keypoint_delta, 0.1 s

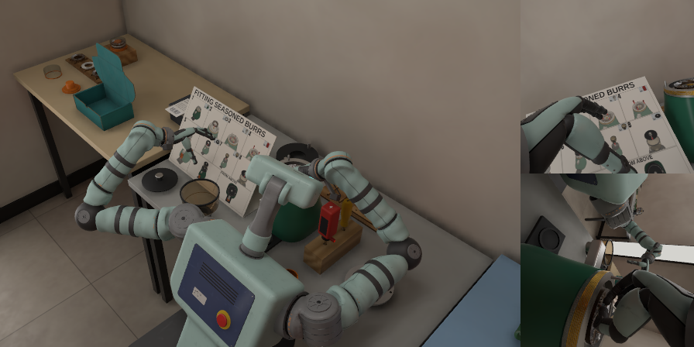R 119 981 1112, 0 72 70, -100 0 1, 0, tips 15 29 91, 16 46 92, 6 37 57. L -172 965 1227, 62 79 -4, -51 36 -78, 81, tips 13 10 103, 18 -89 104, 3 -89 105. Base. Camera 1193, 1 66 76, 100 -1 0

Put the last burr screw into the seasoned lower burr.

R500500500504500500495500500t500499500i500502500m500500499 L500500500500500500500500500t500500500 B500500500
